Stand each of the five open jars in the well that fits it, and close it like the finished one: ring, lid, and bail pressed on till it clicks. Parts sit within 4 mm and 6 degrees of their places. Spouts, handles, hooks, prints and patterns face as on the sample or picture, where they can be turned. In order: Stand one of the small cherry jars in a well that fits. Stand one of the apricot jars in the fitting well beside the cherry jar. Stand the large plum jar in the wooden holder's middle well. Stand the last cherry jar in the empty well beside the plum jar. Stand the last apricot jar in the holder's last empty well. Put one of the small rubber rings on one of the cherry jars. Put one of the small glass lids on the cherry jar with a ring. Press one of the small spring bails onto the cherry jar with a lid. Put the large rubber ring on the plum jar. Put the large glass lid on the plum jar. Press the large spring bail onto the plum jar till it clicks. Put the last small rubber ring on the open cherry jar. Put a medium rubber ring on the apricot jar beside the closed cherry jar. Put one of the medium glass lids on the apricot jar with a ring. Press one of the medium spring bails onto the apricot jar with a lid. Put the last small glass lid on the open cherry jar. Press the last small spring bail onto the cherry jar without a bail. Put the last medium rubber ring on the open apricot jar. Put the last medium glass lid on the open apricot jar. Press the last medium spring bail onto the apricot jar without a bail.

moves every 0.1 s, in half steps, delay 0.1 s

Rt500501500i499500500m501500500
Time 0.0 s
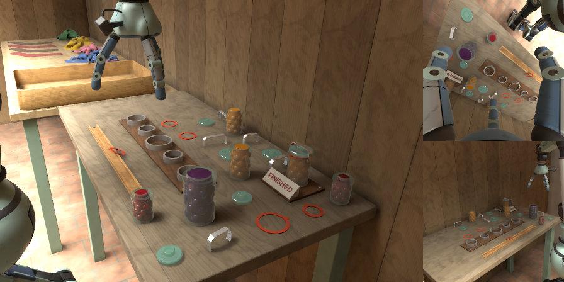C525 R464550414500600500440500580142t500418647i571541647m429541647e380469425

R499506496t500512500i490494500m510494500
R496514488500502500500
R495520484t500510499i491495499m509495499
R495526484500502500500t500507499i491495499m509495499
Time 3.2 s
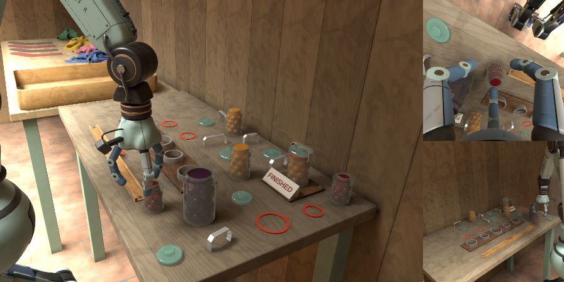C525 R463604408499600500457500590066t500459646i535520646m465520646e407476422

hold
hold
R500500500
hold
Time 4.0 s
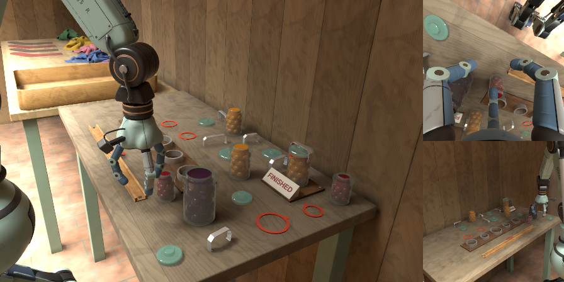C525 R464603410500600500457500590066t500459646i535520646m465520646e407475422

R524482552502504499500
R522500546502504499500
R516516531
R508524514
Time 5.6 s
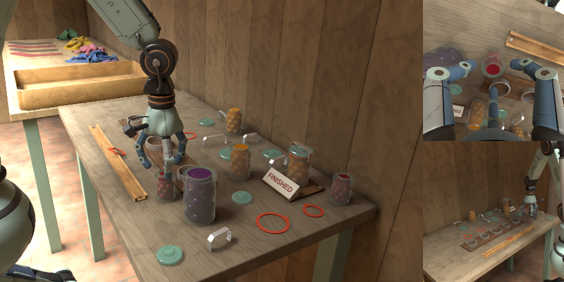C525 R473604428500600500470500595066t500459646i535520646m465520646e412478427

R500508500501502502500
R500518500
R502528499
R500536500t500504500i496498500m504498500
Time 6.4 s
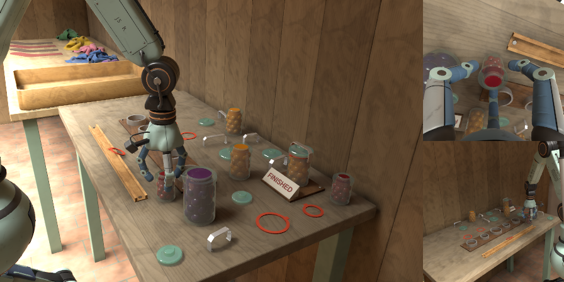C525 R473614428499600500471499596056t500464646i531518646m469518646e420482428

Rt500505499i494496498m506496498
R500502500t500499501i502501501m498501501
Ri506504502m494504502
Ri506504502
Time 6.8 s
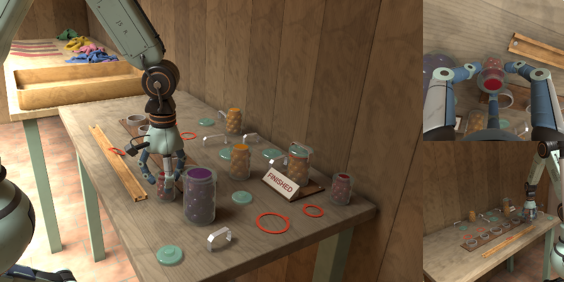C525 R473615428499600500471499596051t500466646i528516646m471516646e420483428

Rt500505500i497498500m503498500
hold
R497502500t500505500
R497502500499500498500t500501500i496498500m504498500
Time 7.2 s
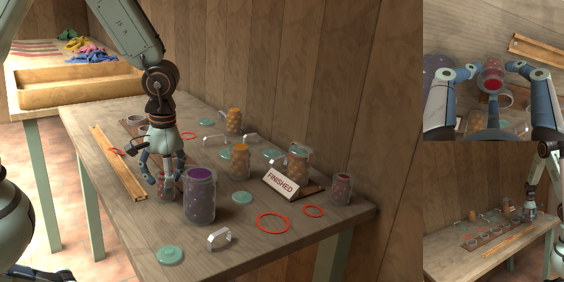C525 R473615428499600500471499596046t500469647i527515646m473515646e420483428

Rt500499500i496498500m500501500
Ri499500500
Rt500511496i488493495m512493495
Rt500522492i477487488m525485488
Rt500528487i468482480m533481480
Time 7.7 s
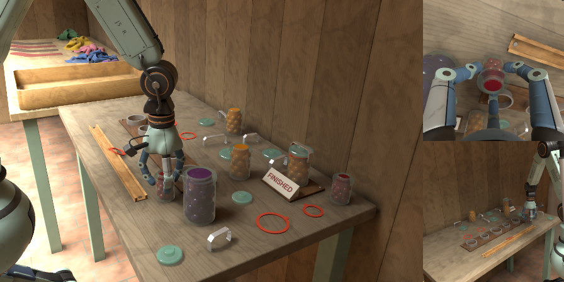C525 R472615428500600500471500596041t500471646i524513646m475515646e420483428

R500496500
R501486502
R500472507t500525488
R499462528
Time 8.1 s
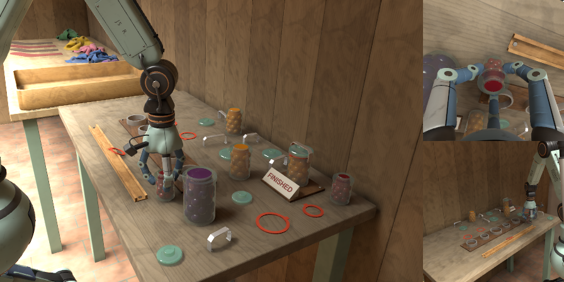C525 R472614428500600500471500596039t500473646i523513646m476515646e419482428

R499458556
R502462576
R502470589
R500478593
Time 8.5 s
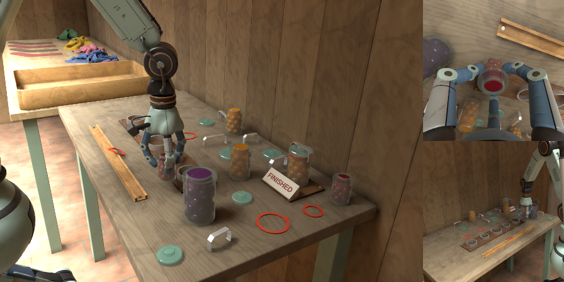C525 R473606439500600500471500596039t500473646i523513646m476515646e414480431

R500484593
R502486596
R502490596
R501500587
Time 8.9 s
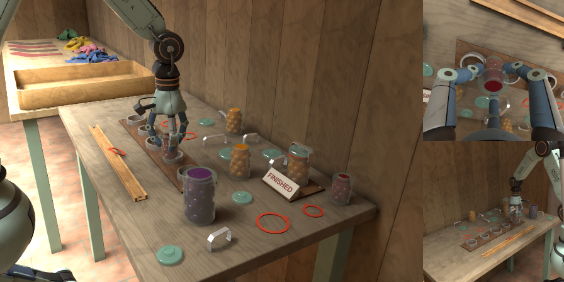C525 R473602459500600499471501596039t500473646i523513646m476515646e413481437

R500510580
R500520550
R501524522i469484481
R501516504
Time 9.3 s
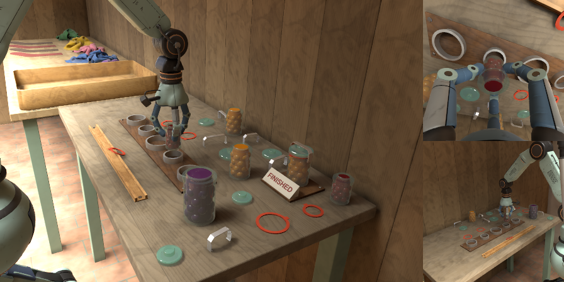C525 R473604475500600499471501596039t500473646i523513646m476515646e416484443

hold
hold
hold
R499504496503500500500
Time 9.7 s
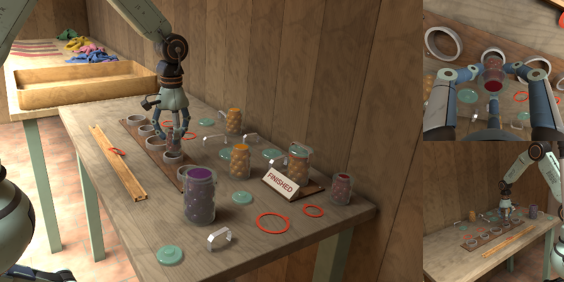C525 R473607476500600500471500596039t500473646i523513646m476515646e417485444

R497510492
R496512495
R499512498
R500516500
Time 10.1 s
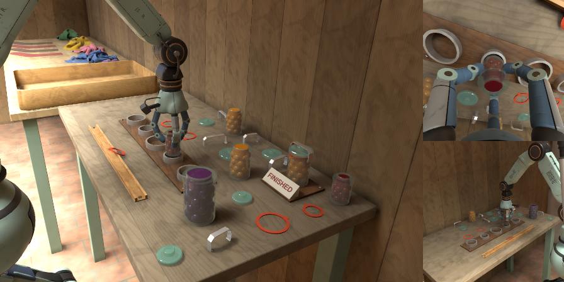C525 R473609475500600501471499596039t500473646i523513646m476515646e418485444

R500518500
R500516500
R500514500
R500510500
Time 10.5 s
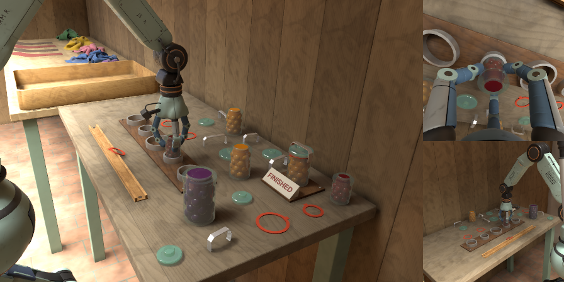C525 R473613475500600501471499596039t500473646i523513646m476515646e419487445

R500506500
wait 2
Rt500513495i483491492m517489492
Rt500499500i499500500m501500500
R499498498t500498500i502501500m498501500
R500496500t500496500i503502500m497502500
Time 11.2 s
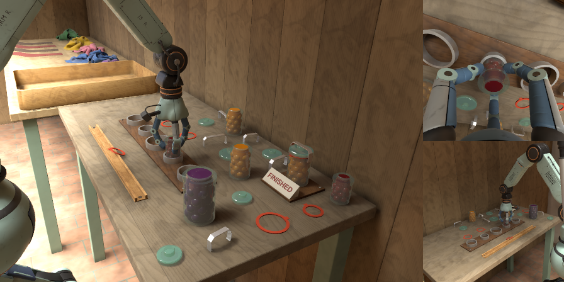C525 R473614475500600501471499596041t500473646i524514646m475516646e420488445

R500488500t500492500i508504500m494503500
R500478500t500491500i508504500m493503500
R500466500t500494500m495502500
R500456500i502501500m498500500
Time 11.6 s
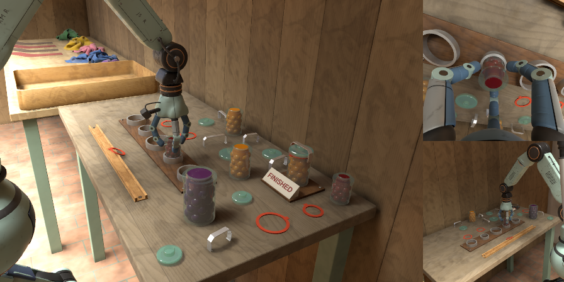C525 R473610475500600501471499596058t500463646i531518646m468519646e418486444

R500444500t500500501
R500436500
R500446500
R500462500497498500500
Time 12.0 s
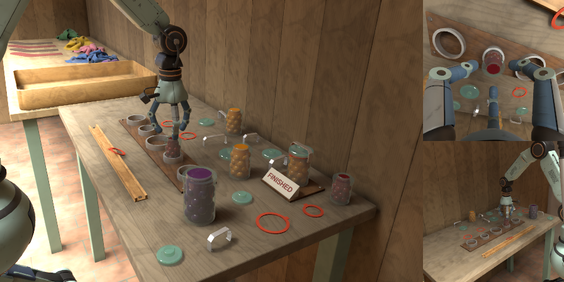C525 R473600475500600501471499596060t500462647i533519646m467519646e413482441

R500482500
R500496500500500500500
R500500500
hold
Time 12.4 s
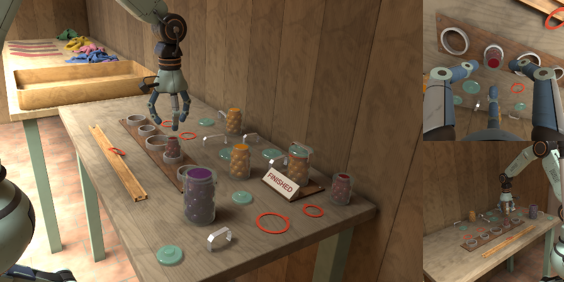C525 R473595475500600500470500595060t500462647i533519646m467519646e411481440

hold
B503496498
B508490494
B513483490
B518477487
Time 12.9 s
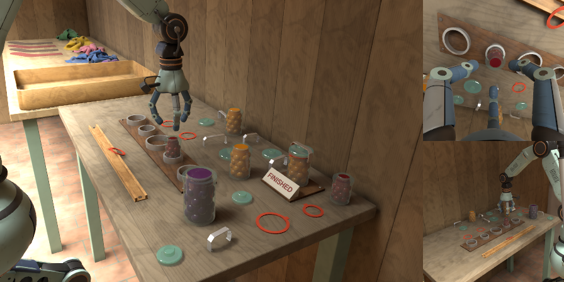C525 R475594474500600500471500596060t500462647i533519646m467519646e413481439

B522471484
B525467481
B526466480
B526466480
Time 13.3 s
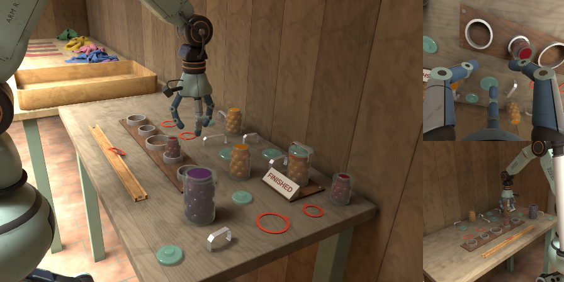C525 R492595465500600500475500597060t500462647i533519646m467519646e428481434

B525467482
B522471484
B519475486
B515481488
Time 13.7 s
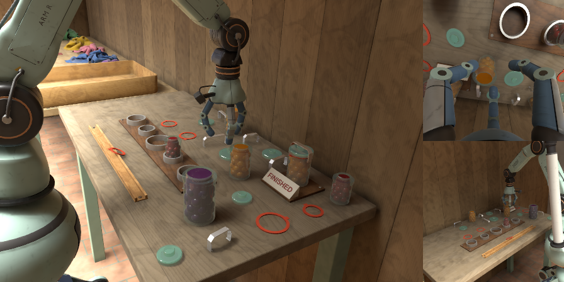C525 R514595452500600500481500598060t500462647i533519646m467519646e449481424

B510487492
B504494496
hold
hold
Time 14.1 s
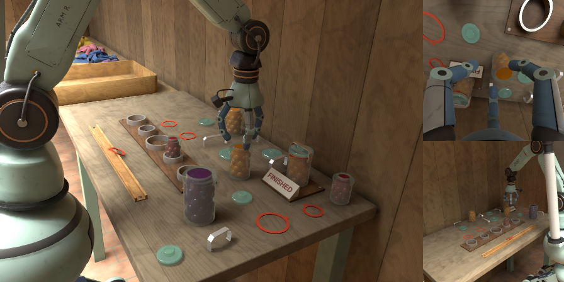C525 R520595448500600500483500599060t500462647i533519646m467519646e454481422

hold
hold
hold
hold
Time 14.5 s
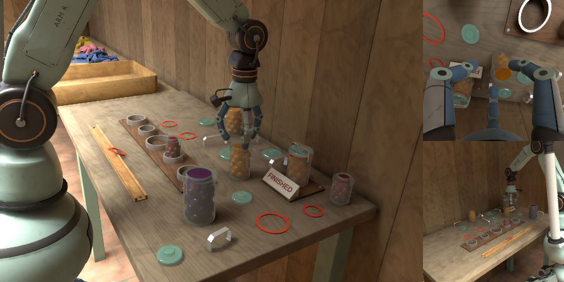C525 R519595448500600500483500599060t500462647i533519646m467519646e454481422

R502504509500502500500t500496500i503502501m497502501
R504510519t500494500i505503501m495503501
R506516531500504500500t500491500i508505500m493504500
R506520538500508500500
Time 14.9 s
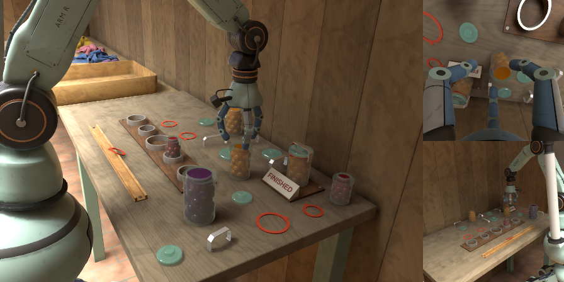C525 R520595450500600500484500599065t500459647i535520647m465520647e455481423

R505516534
R505512524500504500500m498501500
R501506512
hold
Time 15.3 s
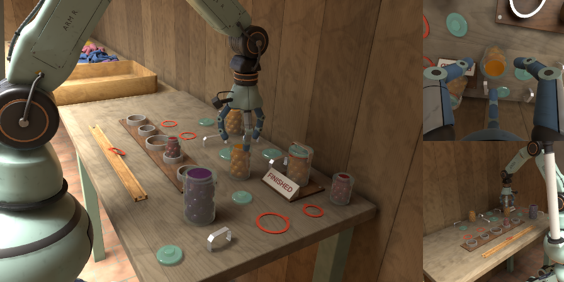C525 R521599457500600500489500599078t500453647i541524646m460523647e458484427

hold
hold
R499512498
R496524498
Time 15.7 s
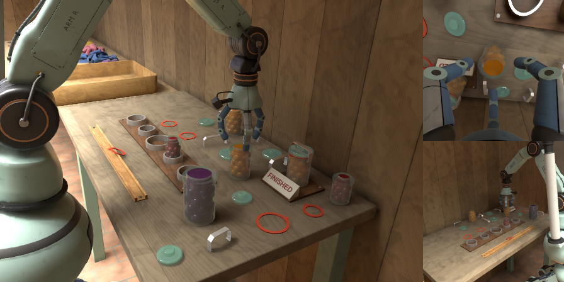C525 R521599457500600500489500599078t500453647i541524646m460523647e458484427

R496536498
R499544498t500505500i496497500m504497500
R500546500
R500540500t500505500i496497500m504498500
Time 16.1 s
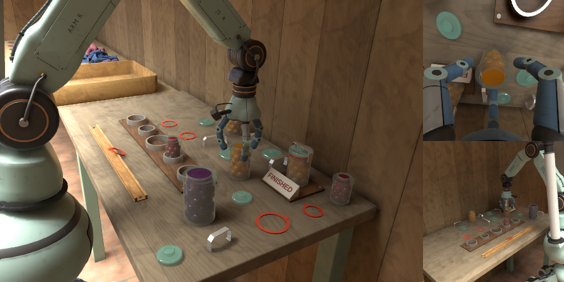C525 R520608457500600500489500599074t500455647i539523646m461522647e461487428

R500526500t500504499i496498499m504498499
R500516500t500512497i485492496m515492496
Rt500501500i499500500m501500500
R500502500t500497501
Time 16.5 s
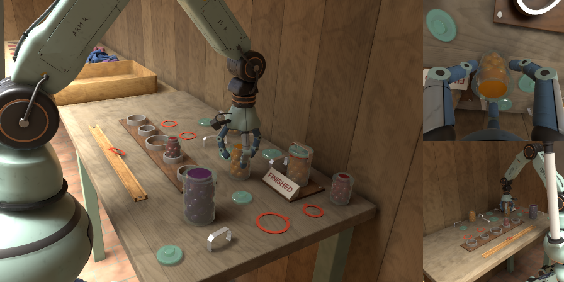C525 R521613457500600500489500599055t500464645i531518645m470517645e464489430

Ri506503502m494503502
Ri503501501
Rt500505500i496498500m504497500
Ri496498500m505497500
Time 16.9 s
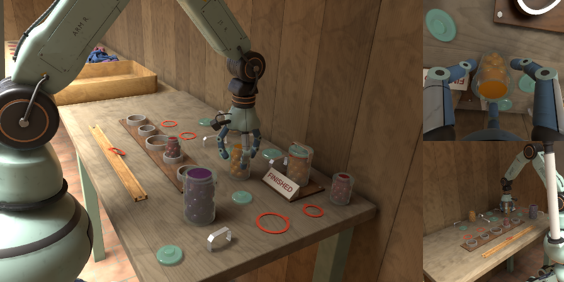C525 R521613457500600500489500599066t500459647i536520647m464520647e464490430

R500502500501500502500t500505500i496498500
Rt500505500i496498500m505497500
Rt500501500i496498500m505497500
R498500501i496498500m501500500
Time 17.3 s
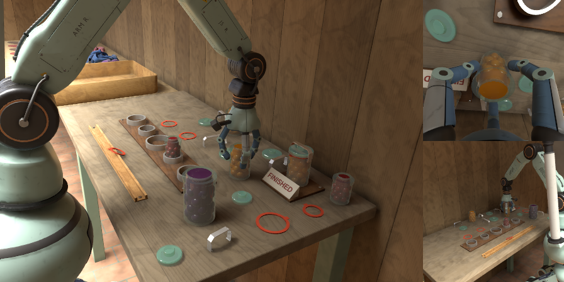C525 R521613457499600500489500599055t500464647i531518647m469517647e464490430

Rt500507498i493496498m508496497
Rt500518494i481489492m521488491
Rt500528489i470483484m532482483
R500496500t500529488i468481482m534480481
R497482500
R490466497t500527489
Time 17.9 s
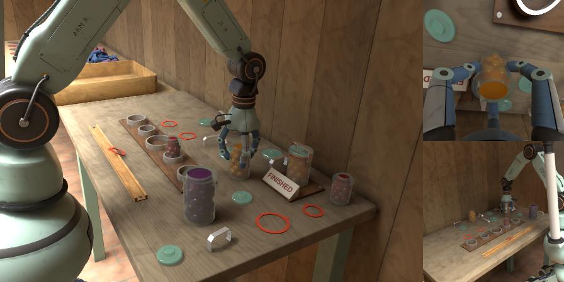C525 R520613457499600500489500599051t500467646i529517646m471517646e464490430

R461454492
R430448487
R408452484
R397466480499500498500
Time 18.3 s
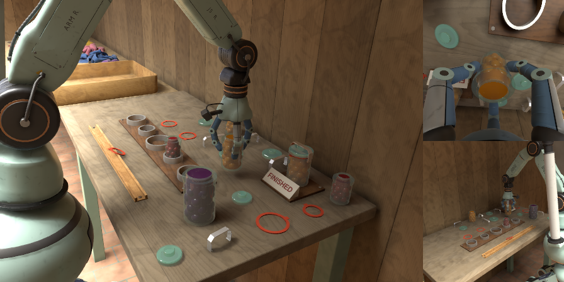C525 R510603455500600501489499599051t500467646i529517646m471517646e451480425

R397482480
R403496481
R438514487
R469526496
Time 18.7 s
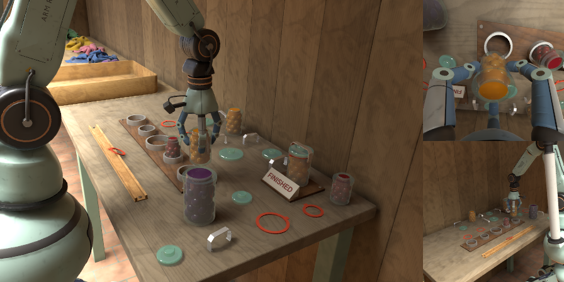C525 R491600452501600500489500599051t500467646i529517646m471517646e440474420

R492520499
Ri468482483m532479482
R500498500
hold
